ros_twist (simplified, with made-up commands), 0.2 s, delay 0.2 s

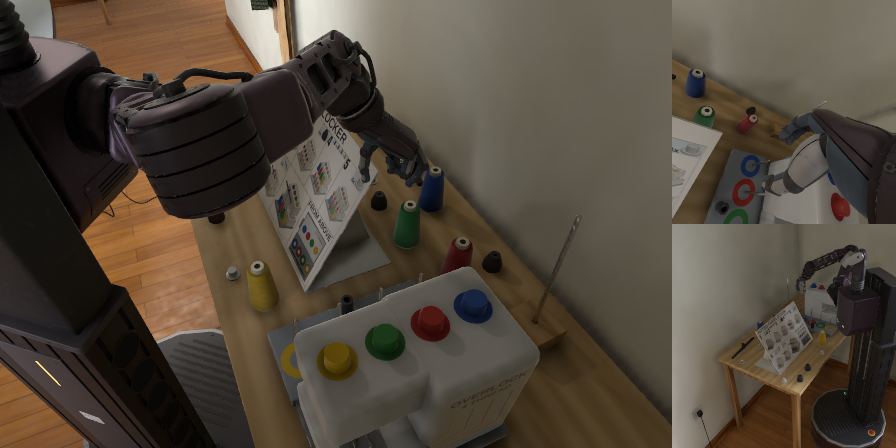R 175 -471 314, -7 6 -100, 34 -94 -8, 52, tips 13 7 104, 20 71 105, 5 71 105, -8 34 55, -18 33 50. Base. Camera -359 -572 769, 66 23 -72, 30 -95 -2

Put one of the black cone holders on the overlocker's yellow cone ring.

twist: {linear: {x: 0.181, y: 0.064, z: 0.008}, angular: {x: 0.08, y: -0.10, z: 0.68}}
gripper: {position: 0.052}
thumb: {thumb_x: 0.000, thumb_y: 0.000, thumb_z: 0.000}
index: {index_x: 0.000, index_y: 0.000, index_z: 0.000}
middle: {middle_x: 0.000, middle_y: 0.000, middle_z: 0.000}
ring: {ring_x: 0.000, ring_y: 0.000, ring_z: 0.000}
little: {little_x: 0.000, little_y: 0.000, little_z: 0.000}
cmd_vel: {linear: {x: 0.000, y: 0.000}, angular: {z: 0.00}}
